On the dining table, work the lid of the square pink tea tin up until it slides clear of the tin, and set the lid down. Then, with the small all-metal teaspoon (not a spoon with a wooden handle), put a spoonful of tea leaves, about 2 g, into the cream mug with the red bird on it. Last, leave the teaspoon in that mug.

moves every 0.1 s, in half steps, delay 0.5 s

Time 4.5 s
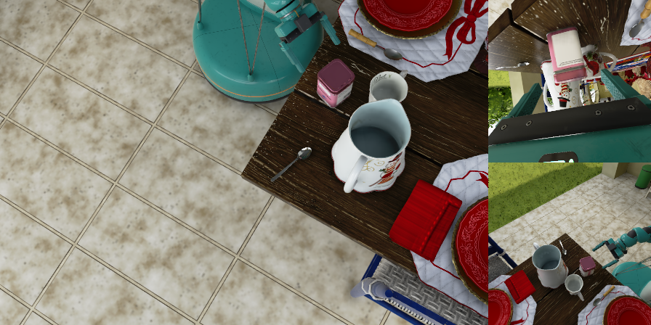C572 R514839418554553435577500564110e475829510

R527544463494500496500
R525544464496502495488
R520534473
R516524481
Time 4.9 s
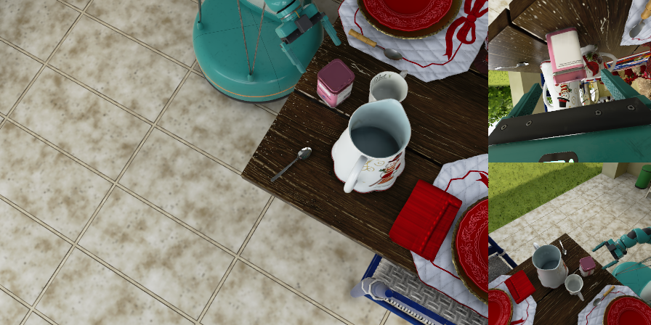C572 R514840418554553435577500564110e474830510

R506512490497500499500
hold
hold
R501500502500500500460
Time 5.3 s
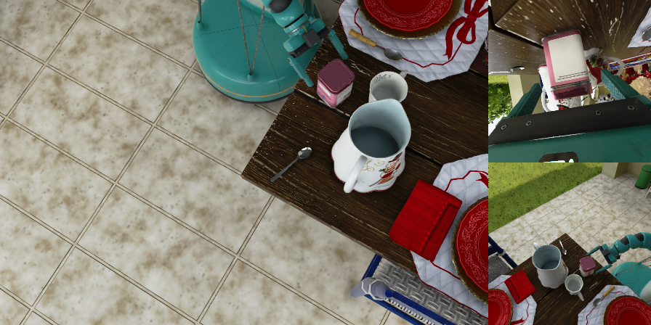C572 R520849411554550432578500563110e473836505

R501500502500500500460
R500500500500500500460
R500500500500500500490
R500500500500500500490
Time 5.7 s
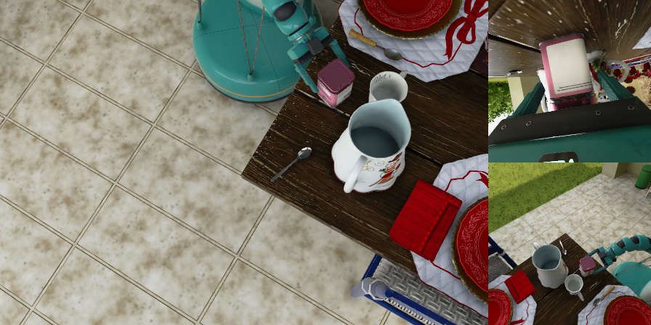C572 R522852408555548432578501563098e472838503

R500504500500500500490
R501506502503500501500
R501508502507500505500
R501508502514500511500
R501508502519498516500
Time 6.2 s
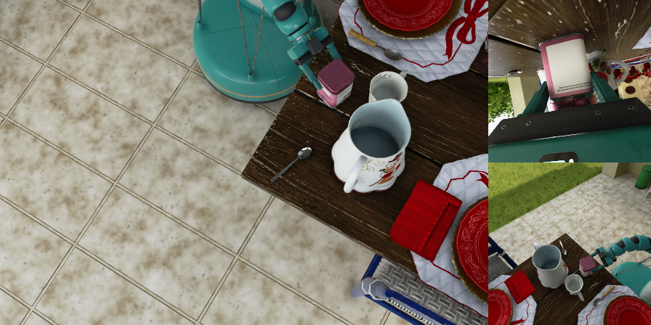C572 R522852408555548432578501563073e472838503

R501508502519498516500
R501508502519500516500
R499508503519500516500
R499508503521500516500
R498504501519500516500
